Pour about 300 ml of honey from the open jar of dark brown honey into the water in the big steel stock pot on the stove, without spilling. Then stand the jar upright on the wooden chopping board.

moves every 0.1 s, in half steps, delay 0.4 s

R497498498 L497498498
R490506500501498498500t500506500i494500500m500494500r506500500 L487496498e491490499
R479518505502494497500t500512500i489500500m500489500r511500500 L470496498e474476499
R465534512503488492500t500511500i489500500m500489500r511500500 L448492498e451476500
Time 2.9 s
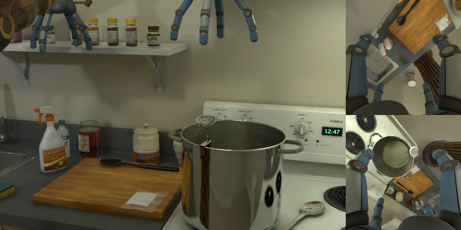C515 R528522548500600500404500529195t500390679i609500679m500609679r391500679e433477581 L403536634500600500596500471195t500610679i610500679m500390679r390500679e302490624

R453548518505484489500t500508500i489500500m500489500r511500500 L429490497
R442562527506480487500t500506500i489500500m500489500r511500500 L411488498e419474497
R435572533506476485500t500505500i489500500m500489500r511500500 L398488499e406464490
R431576535505476482500t500506500i489500500m500489500r511500500 L394486498
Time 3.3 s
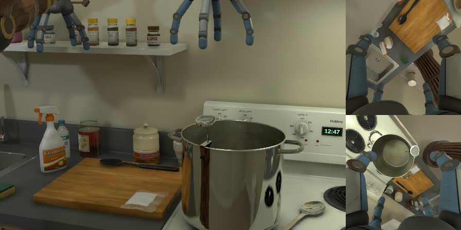C515 R526526549501600501403501526181t500400679i601500679m500601679r399500679e431477582 L399536634500600500596501471195t500610679i610500679m500390679r390500679e298487623

R433574536506476485500t500507500i489500500m500489500r511500500 L393486496
R434574542506474485500t500508500i489500500m500489500r511500500 L395486497
R434572544504474483500t500508500i490500500m500490500r510500500 L396486498
R435570550503474485500t500509500i496500500m500496500r504500500 L396486498
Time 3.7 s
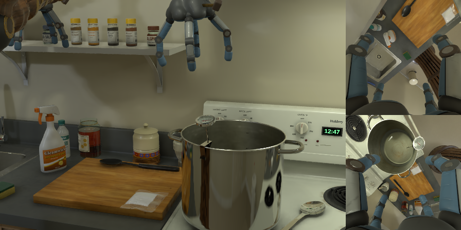C515 R514540556511599507401511510160t500408679i588500679m500587679r412500679e414484588 L380533634500600501596500471195t500610679i610500679m500390679r390500679e280480622

R436566553505474486500t500509500i496500500m500496500r504500500e400564493 L395486497
R437564558505474486500t500504500i500500499m500500499r500500499 L405488496
R441562563505474486500t500503500i489500499m500489499r511500499 L417488496
R444556568504474488500t500500499i499500500m500499500r501500500 L436490497
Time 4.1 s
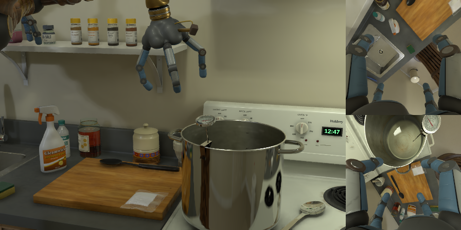C515 R501557566521597514403523492138t500418679i575500679m500575679r425500679e391495590 L357531634501600501596500471195t500610679i610500679m500390679r390500679e258479618

R445554571504472488500i499500500m500499500r501500500 L458494497e467494481
R449550576504472488500t500503500i504500500m500504500r496500500 L480496498e482488487
R452546579504474488500i502500500r498500500 L495496497e496490495
R451544580502472490500
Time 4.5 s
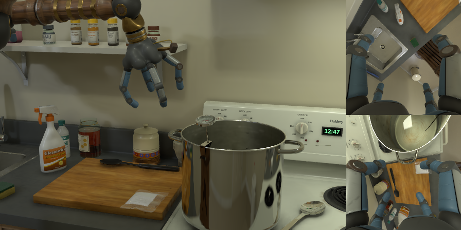C515 R487570580528594522409533474125t500424679i569500678m500569678r431500678e369508587 L337528634501600500596499471195t500610679i610500679m500390679r390500679e239480612

R451540583504472491500
R451536583504472491500
R447536582504468491500
R444536580504466491500
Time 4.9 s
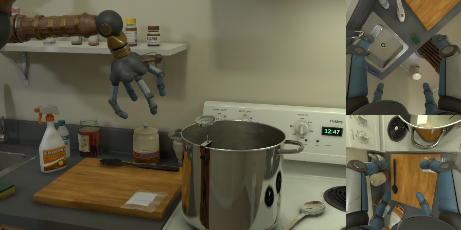C515 R475581598531590529420542457125t500427679i572500679m500572679r428500679e351519580 L332528634500600500596500471195t500610679i610500679m500390679r390500679e233478608

R444532580504466491500
R446530580506466492500
R448530581505464493500
R449530579505464493500
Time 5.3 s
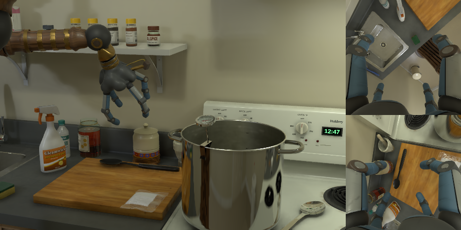C515 R463590617530588538435548441125t500427679i572500679m500572679r428500679e341529573 L332528634500600500596500471195t500610679i610500679m500390679r390500679e234478608

R449530579505464493500
R450528575506464495500 L501498496
R453526574506462495500
R455524571507462493500
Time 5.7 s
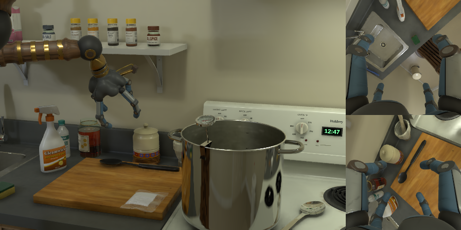C515 R451596636524585547456553427125t500427679i572500679m500572679r428500679e336537567 L332528634500600500596500471195t500610679i610500679m500390679r390500679e234478608

R456524569506464495500
R457524568508464496500
R460526567508464496500
R461526566508464496500
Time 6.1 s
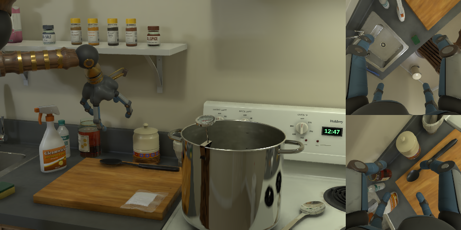C515 R439603653515582555480557420125t500427679i572500679m500572679r428500679e337544565 L332528634500600500596500471195t500610679i610500679m500390679r390500679e234478608

R461524563508464496500e537520514
R462524561508464496500e540518516
R463526560510464497500e543518518
R466524555510466497500
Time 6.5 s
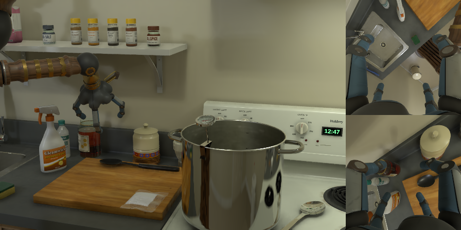C515 R429609669502580560504560420125t500427679i572500679m500572679r428500679e341551566 L332528634500600500596500471195t500610679i610500679m500390679r390500679e234478608

R472518546508470496500 L502498497
R479514534507476497500
R487510522506484499500e527494517
R495504511503490500500e518486515
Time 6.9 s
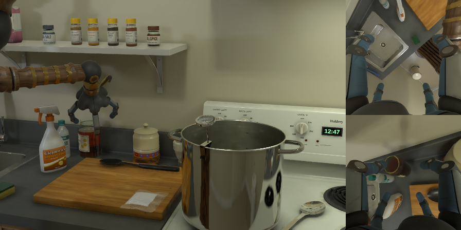C515 R419615683488577563527564428125t500427679i572500679m500572679r428500679e348555568 L332528634500600500596500471195t500610679i610500679m500390679r390500679e234478608

R498498503503496500500
hold
hold
hold
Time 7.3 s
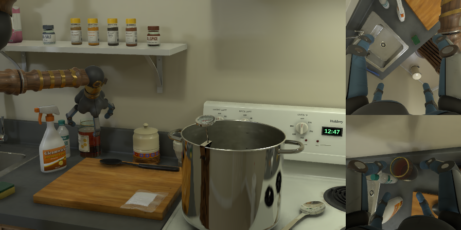C515 R414619690480575563539566435125t500427679i572500679m500572679r428500679e354556571 L332528634500600500596500471195t500610679i610500679m500390679r390500679e234478608

hold
hold
R503496495 L505496493
R505496493
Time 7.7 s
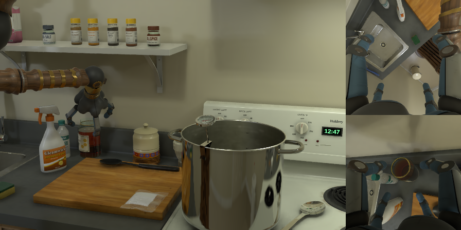C515 R413619690479574564540566436125t500427679i572500679m500572679r428500679e354556571 L332528634500600500596500471195t500610679i610500679m500390679r390500679e234478608

hold
R502498497
hold
R500500500
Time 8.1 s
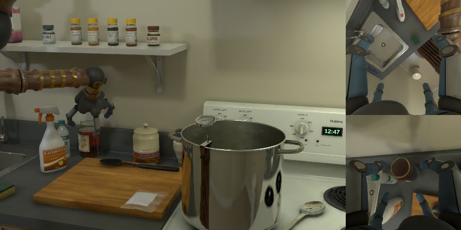C515 R414618690479574564539566436125t500427679i572500679m500572679r428500679e354556572 L332528633500600500596500471195t500610679i610500679m500390679r390500679e234478608

R496506512497500498500
R492514526493502495500
R483524545490502490500
R478532553486502485500
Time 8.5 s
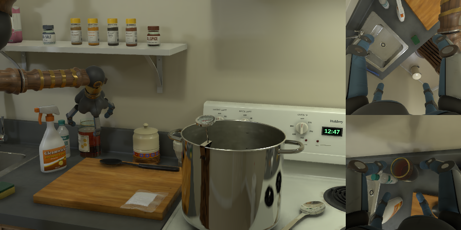C515 R414618690479574564539566436125t500427679i572500679m500572679r428500679e354556572 L332528633500600500596500471195t500610679i610500679m500390679r390500679e234478608

R481536545479504481500
R486534530476506478500
R491528516477506477500
R494524508479506478500 L502498494
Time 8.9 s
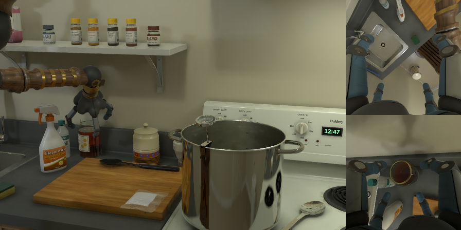C515 R411623698484579559542559432125t500427679i572500679m500572679r428500679e358555573 L332528633500600500596500471195t500610679i610500679m500390679r390500679e234478608

R495518507483504483500
R499514504488504486500
R499510502490502490500
R498508499492502494500
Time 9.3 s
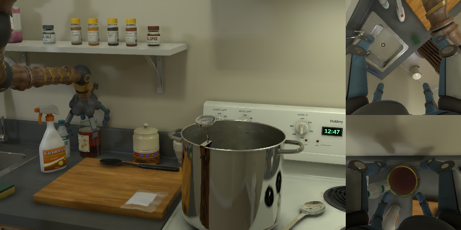C515 R409632704500590544547539421125t500427679i572500679m500572679r428500679e365553577 L332528633500600500596500471195t500610679i610500679m500390679r390500679e234478608

R502502497
R501500496498500499500
hold
hold
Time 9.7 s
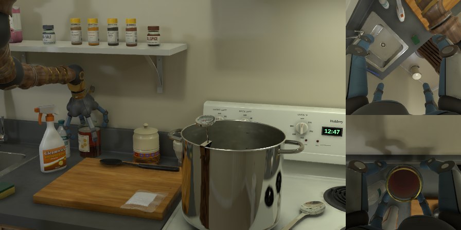C515 R408635705509593535548526417125t500427679i572500679m500572679r428500679e373551580 L332528633500600500596500471195t500610679i610500679m500390679r390500679e234478608

hold
hold
R502498494
R501496491
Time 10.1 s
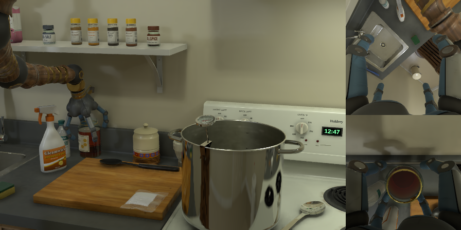C515 R408636705511594533548524416125t500427679i572500679m500572679r428500679e375551581 L332528633500600500596500471195t500610679i610500679m500390679r390500679e234478608

R500496493
hold
hold
hold
